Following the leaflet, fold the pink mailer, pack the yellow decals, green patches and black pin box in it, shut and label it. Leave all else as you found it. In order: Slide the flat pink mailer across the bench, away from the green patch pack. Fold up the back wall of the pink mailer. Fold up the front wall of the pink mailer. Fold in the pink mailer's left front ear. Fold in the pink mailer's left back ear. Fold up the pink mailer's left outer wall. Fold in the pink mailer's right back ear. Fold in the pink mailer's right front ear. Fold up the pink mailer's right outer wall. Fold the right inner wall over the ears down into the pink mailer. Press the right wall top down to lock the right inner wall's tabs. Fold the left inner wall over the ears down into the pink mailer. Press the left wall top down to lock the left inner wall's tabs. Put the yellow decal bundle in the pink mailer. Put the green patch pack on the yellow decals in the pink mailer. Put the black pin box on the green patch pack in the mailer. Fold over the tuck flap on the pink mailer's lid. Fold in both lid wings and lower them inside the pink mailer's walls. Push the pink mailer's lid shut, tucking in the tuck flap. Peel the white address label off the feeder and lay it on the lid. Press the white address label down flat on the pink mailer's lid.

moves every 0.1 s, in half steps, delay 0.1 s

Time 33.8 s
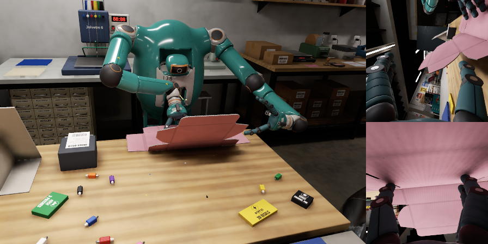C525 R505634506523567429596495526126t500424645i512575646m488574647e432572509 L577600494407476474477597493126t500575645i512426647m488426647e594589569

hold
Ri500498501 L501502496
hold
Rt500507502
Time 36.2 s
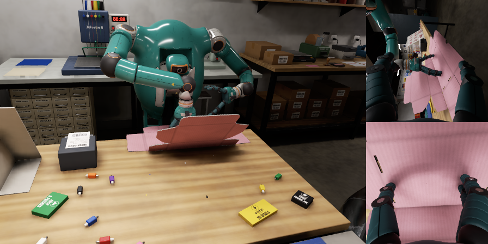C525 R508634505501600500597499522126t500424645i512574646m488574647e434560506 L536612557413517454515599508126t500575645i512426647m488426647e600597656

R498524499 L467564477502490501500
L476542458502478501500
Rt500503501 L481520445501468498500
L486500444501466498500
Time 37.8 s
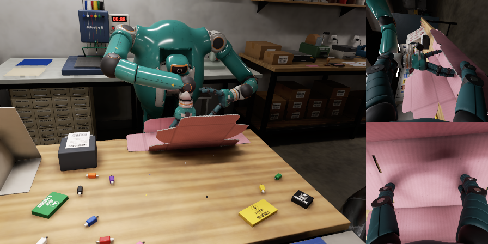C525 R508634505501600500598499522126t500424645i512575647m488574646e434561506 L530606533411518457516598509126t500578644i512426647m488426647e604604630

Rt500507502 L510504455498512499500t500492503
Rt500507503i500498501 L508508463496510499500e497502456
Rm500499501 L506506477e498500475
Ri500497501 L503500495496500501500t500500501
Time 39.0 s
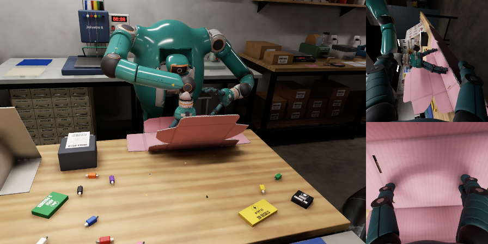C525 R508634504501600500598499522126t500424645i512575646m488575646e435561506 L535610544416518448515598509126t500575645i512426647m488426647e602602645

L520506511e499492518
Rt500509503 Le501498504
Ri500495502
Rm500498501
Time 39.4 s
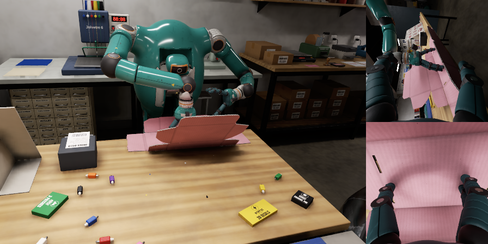C525 R508634504501600500598499522126t500424645i512575646m488575646e434561506 L538611547416518448515598509126t500575645i512426647m488426647e601600650

hold
Rm500497501
hold
Rt500510504
hold
Ri500494502
L503502497500502500500
L510510492501514496500
Rt500511504 L518516488503526495500
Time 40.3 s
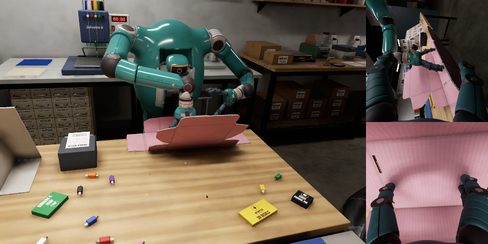C525 R508634504501600500598499522126t500424645i512575646m488574646e434561506 L539611547416518449515598509126t500575645i512426647m488426647e601600650

Rm500497502 L521518485504532493500
L521516483505532491500
L522512473504528493500
L520506462503522495500
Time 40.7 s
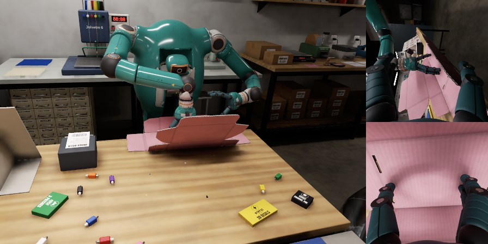C525 R508634504501600500598499522126t500424645i512574646m488574647e434561506 L542614545408523468522597507126t500575645i512426647m488426647e606600637

Rt500511504 L513496450501512496500
Ri500494503 L507486442
Rm500496501 L495484441e503496443
L484484444
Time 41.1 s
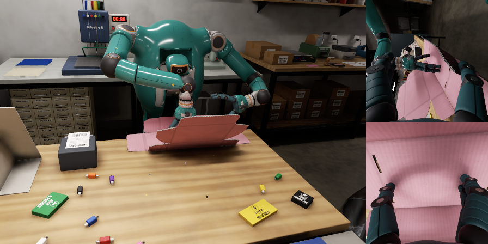C525 R508634504501600500598499522126t500424645i512574646m488574647e434561506 L545613536406526478525597506126t500575645i512426647m488426647e608600622

L470486451
Rt500512504 L459490460
L460494471
Ri500493502 L471498484t500499501
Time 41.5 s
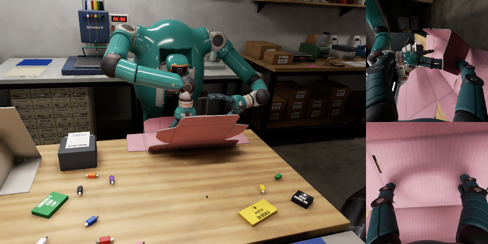C525 R508634504501600500598499522126t500424645i512574647m488574647e434561506 L540610525406526478525597506126t500576645i512426647m488426647e607600611

L509500496
Rm500496501 L547504502t500498501
Ri500493502 L572506492498496499500
L581508474496492499500
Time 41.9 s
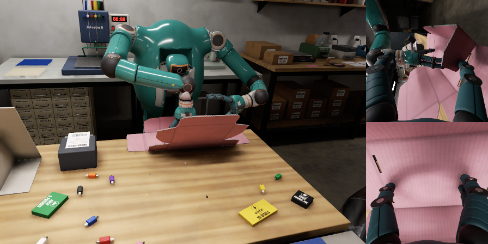C525 R508634504501600500598499522126t500425645i512574646m488574646e435561506 L541610524406526478525597506126t500575646i512426647m488426647e607600610

L577508446494488498500e506488477
L566510422492484498500t500501500
L562512413493482496500
Rm500496502 L559514410493484496500
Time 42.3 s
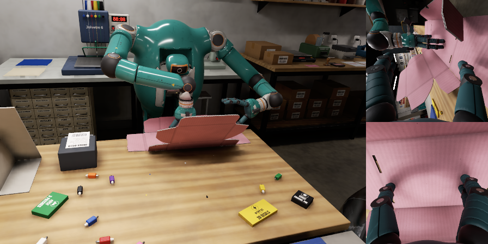C525 R508634504501600500598499522126t500424645i512574646m488574646e435561506 L555611516408526471526597504126t500574646i512426647m488426647e608598606

L549514408495488497500
Rt500513504i500492503 L530516411497492497500
L498514431
L468510458
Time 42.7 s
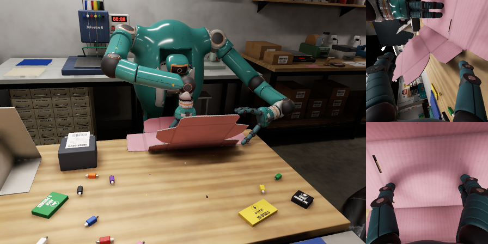C525 R508634504501600500598499522126t500425645i512574646m488574646e435561506 L567614494412526460527596502126t500575646i512426647m488426647e604597590

L450508487500498500500e492510500
Ri500492504 L448504509
Rm500495502 L462498533
Rt500513505 L474486549
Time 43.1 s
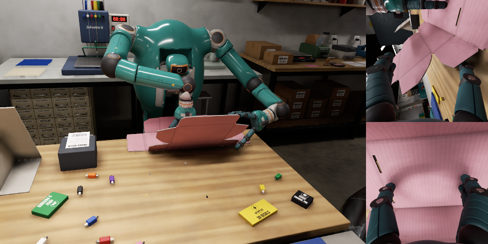C525 R508634504501600500598499522126t500425645i512575646m488575646e435561506 L558616490413526459528596502126t500575646i512426647m488426647e601599588

Ri500491503 L474478551
L463474544t500499499
L452478531
L445482519
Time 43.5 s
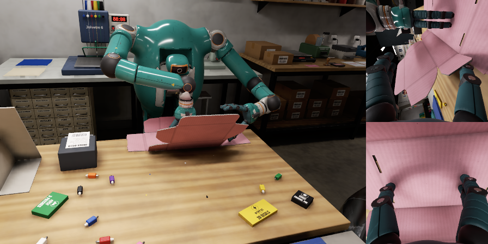C525 R508634504501600500598499522126t500424646i512574647m488574647e434561506 L551611501413526458528596502126t500576646i512426647m488426647e604600599

L447488505
L459496497
Rt500513504 L494500498t500499501e502498501
L525502507e510492511
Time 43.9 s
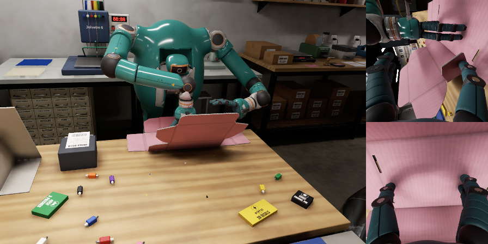C525 R508634504501600500598499522126t500425646i512574647m488574647e435561506 L541609503413526459528596502126t500576644i512426647m488426647e603602600

L547502510e514492518
L553502512t500499501e513494520
L543504509e510494515
L528502505
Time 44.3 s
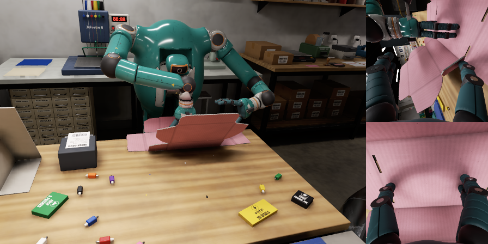C525 R508634504501600500598499522126t500425645i512574647m488574647e434561506 L547608505413526459528596502126t500575645i512426647m488426647e606600603

L514502502
hold
hold
L502502501
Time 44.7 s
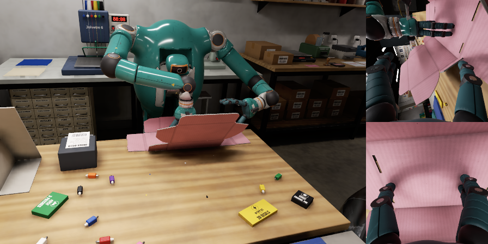C525 R508634504501600500598499522126t500425645i512574647m488574647e434561506 L552609507413526459528596502126t500575646i512426647m488426647e607599604

L510504523501498502500t500501500
L520506549503496505500
L530508574502496507500
L535508592504496509500
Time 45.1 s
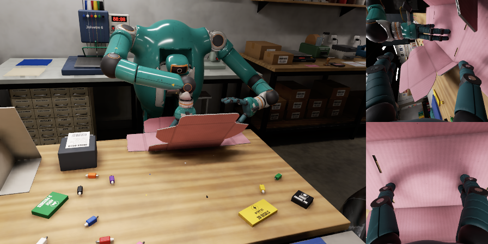C525 R508634504501600500598499522126t500425645i512574647m488574647e435561506 L555609514413525457526597503126t500576646i512426647m488426647e608600611

L538510599504494509500
L538510599504494509500e496488607
L537514595504496509500e493486597
L534520583502498509500e486490583
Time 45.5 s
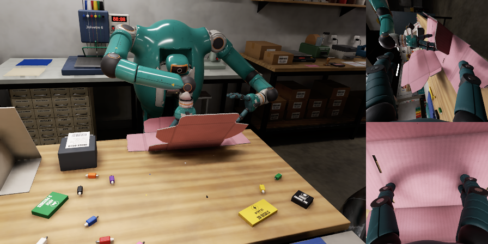C525 R508634504501600500598499522126t500425645i512574647m488574647e434561506 L562611533413521454520598506126t500576646i512426647m488426647e608599633

L522542551502498507500
L514558518
L507554483
L506532460
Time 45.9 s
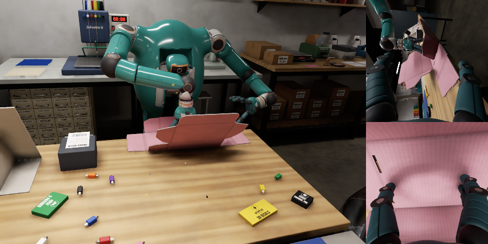C525 R508634504501600500598499522126t500425645i512574647m488574647e434561506 L567620545413517453515599508126t500576646i512426647m488426647e604599645

L505502460
L504476470
L499458471500502500500
Ri500491502m500496502 L498448460500506500500t500499500
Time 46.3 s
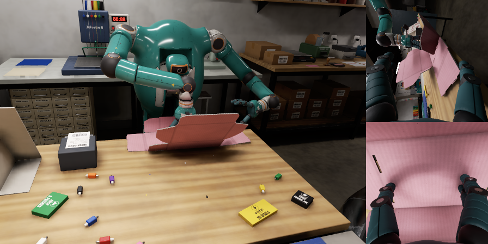C525 R508634504501600500598499522126t500425645i512574647m488574647e434561506 L568619538413517453515598508126t500576646i512426647m488426647e605602638

L493444450500514500500t500498500e528480435
L490436435494520498500t500493502e528480412
L481440431492524498500t500489504e517486399
Ri500492503 L470458440496524499500e505490404
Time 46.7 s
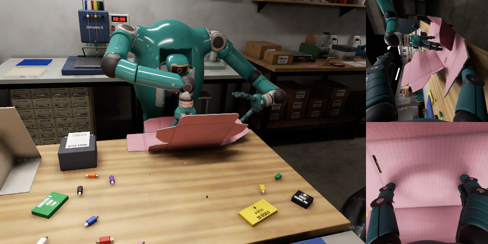C525 R509634504501600500598499522126t500425645i512573646m488574647e434561506 L566607528408518465516598507126t500577644i512426647m488426647e610598625

L460466450498520499500t500495502
L454476457500514500500
L447488467500508500500
Ri500492504 L444498479
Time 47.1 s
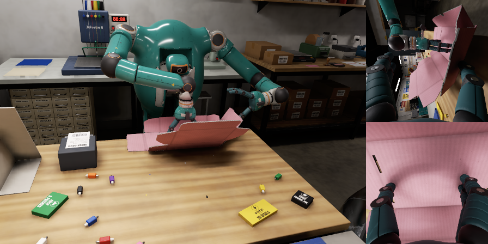C525 R508634504501600500598499522126t500425645i512573646m488574647e434561506 L557600518404518477517598505126t500574646i512426647m488426647e610596607

Ri500493504 L446508486t500498501
L450514487t500499501
Ri500493503 L454516488
L456514488t500500501e486512490
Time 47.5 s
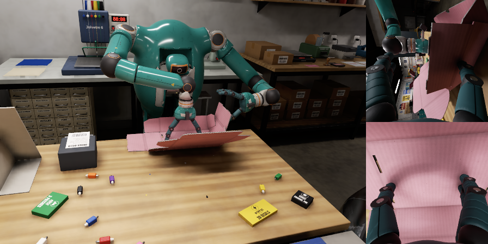C525 R508634504501600500598499522126t500425645i512573647m488574647e434561506 L546602515404518477518598504126t500573646i512426647m488426647e607599602

Rt500512505i500493502 L457514489499500502500e488510491
Rm500496501 L461512490
L463512490t500501499
Rt500512504i500494502 L470510490t500502499
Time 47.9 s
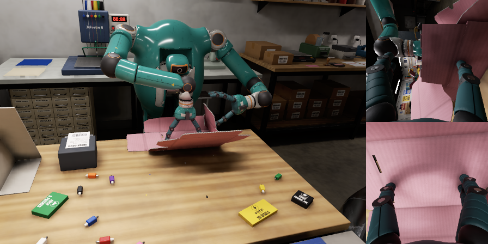C525 R509634504501600500598499522126t500425646i512573647m488574647e434561506 L538604514404518477517598504126t500572647i512426647m488426647e604601600

L479510492t500502499
Rt500511504 L493506496
Ri500494502m500496501 L518500503t500502499
L544496507
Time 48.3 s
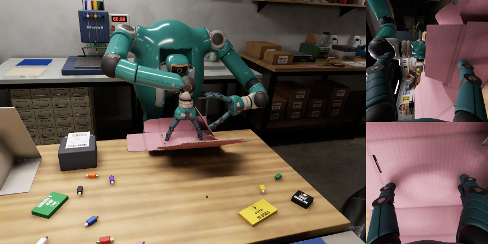C525 R508634504501600500598499522126t500425646i512573647m488574647e434561506 L535605513404518478518598504126t500574646i512426647m488426647e603602599

Ri500495502 L561500512
Rt500510503m500497501 L565504513
L561508512
L555506511
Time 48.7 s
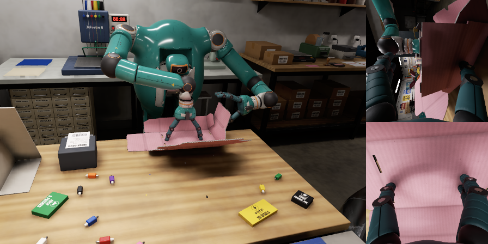C525 R508634504501600500598499522126t500425646i512574647m488573646e435561506 L547605516404517477517598504126t500576645i512426647m488426647e605600602

L551506510t500499500e515486512
L549506509
L545506508
L538506506
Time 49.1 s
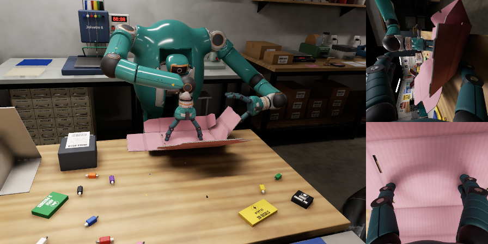C525 R508634504501600500598499522126t500425645i512574647m488573646e434561506 L558606518404517477517599504126t500575645i512426647m488426647e608598605

Rt500509504 L522504502
Ri500495501
hold
Rt500509503m500498502
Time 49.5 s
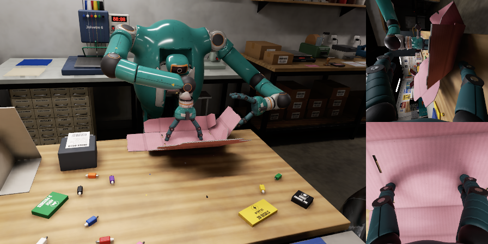C525 R509634504501600500598499522126t500425646i512573647m488573646e434561506 L562606519404517477517599504126t500575645i512426647m488426647e609597606

R495520503i500496502 L502498499t500499500i500501500m500501500
R495500503 L519484505t500495502i500503501m500503501
R489476501503500497500 L536466512502498499500t500499500i500501500m500501500
R466456495504500486500t500506502 L547450517510490492500i500501500m500501500
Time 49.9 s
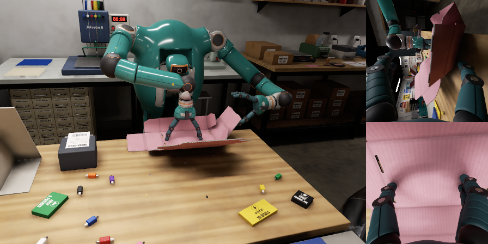C525 R508633505501600500598499522126t500429647i512572647m488573647e434561506 L564604520404517477517598504126t500573646i512428647m488428647e610596606

R437444487505500474500t500498499i500502499m500500499 L542442520520480487500t500499499i500502499m500502499
R413448485509498467500t500493498i500504499m500502499 L518454517532470480500t500496501i500503501m500503501e546426554
R403452482510498463500t500493497 L494472509542462474500t500499500i500501500m500501500e547412550
R403454482510498463500t500495498i500502499m500502499 L482484504545460473500e541404534
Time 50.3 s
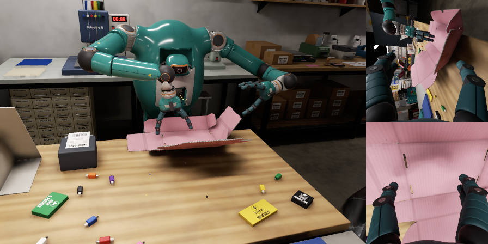C525 R494621502520598504595479522126t500428647i512573647m488573647e413556507 L571593523412535466527593526124t500571646i512430647m488430647e618585615

R403456482510500461500 L479488501543460472500t500500499e534396513
R408456480511500459500 L473486499543460472500t500496501i500503501m500503501
R412464481511498457500 L467490499545460473500t500499500i500501500m500501500
R432478476512498454500 L459494499546458473500t500495502i500504501m500504501
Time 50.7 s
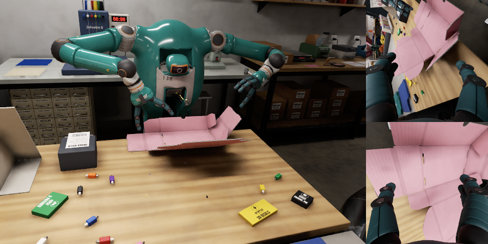C525 R475611498548587511585451520126t500425645i512574647m488574647e382552521 L566591523435564460532572562121t500569646i512431647m488431647e626562619

R453492473513498450500 L451500499547458473500t500499499i500501499m500501499
R472504472514498448500 L435508497546458473500t500496501i500502501m500502501
R483510471512500447500 L416514496544458474500t500489502i500507502m500507502
R491516473512500447500 L402520497540462475500t500499500i500501500m500501500
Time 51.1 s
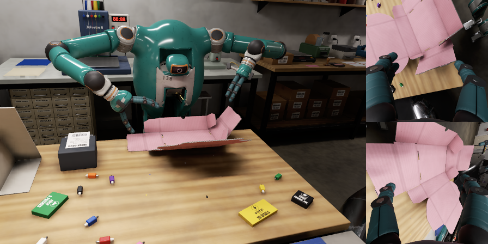C525 R466608492576562518560422514126t500425645i512574646m488574647e370557533 L554592523463588470521540589116t500566646i512433648m488433648e625552601

R493518473511500449500 L395526499535466476500t500494501i500505501m500505501
R495516478509500457500 L390530500535468478500t500505498i500496498m500496498
R496512482507500467500e525568509 L392534500535468478500t500495500i500503500m500503500
R498506491505500481500e517544507 L394540501532470480500t500505498i500498498m500498498
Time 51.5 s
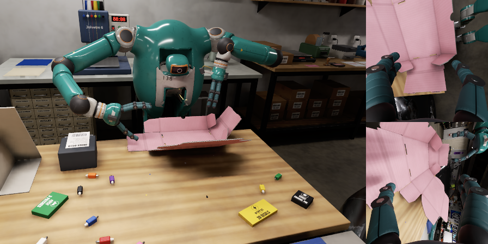C525 R465610486593531522530405508126t500425645i512574646m488574647e372574536 L533598523485598488502512599109t500563647i512436648m488436648e609556568

L400548502528474481500t500497500i500501500m500501500
L418566505520480487500t500503499i500500499m500500499
L438586508512488493500t500497500i500502500m500502500
R502504501 L458600510507494498500t500492501i500506501m500505501
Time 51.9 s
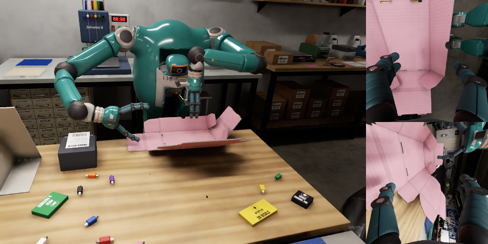C525 R464611486594525522525403506126t500425645i512574646m488574647e374579537 L514610524499600505485495599108t500562646i512437647m488437647e586560548

R502502501 L469600508t500502499i500500499m500500499
L480584507m500499499
L488562505t500506499i500497499
L496544501
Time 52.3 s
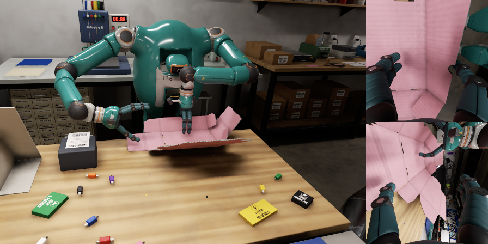C525 R465611486594526522525403506126t500425645i512574646m488574647e375579537 L508629526499600507483493598107t500563646i512438647m488438647e578571547

L500532500
L500520500
Lm500498500
hold
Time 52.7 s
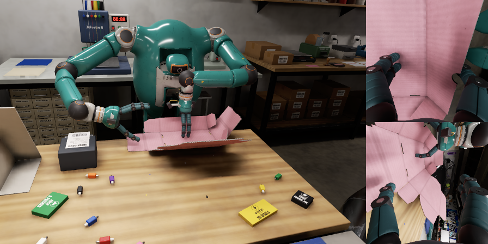C525 R465611486594526522525403506126t500425645i512574646m488574647e375579537 L507633526499600505483495598109t500564646i512438646m488438646e578574548

Li500499501
Li500498501m500498501
hold
hold
